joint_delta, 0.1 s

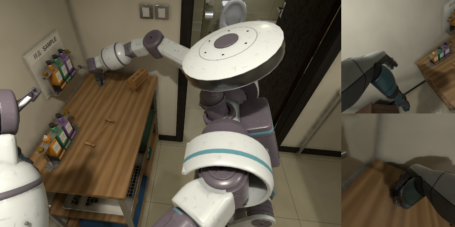R joints 116 43 -123 54 69 -66 117, 899 -628 844, 17 0 -99, 0 -100 0, 19, tips 21 35 153, 34 76 155, 9 74 155. L joints 100 57 -30 121 73 -113 46, 608 307 1306, 0 0 -100, -100 0 0, 119, tips 21 14 152, 30 -130 154, 6 -130 154. Torso joints 454. Base. Camera 157 497 1761, 14 -70 -70, -98 -20 1

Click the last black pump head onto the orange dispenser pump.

R507504501508498497496484t501512496i499495498m499495496 B500500500
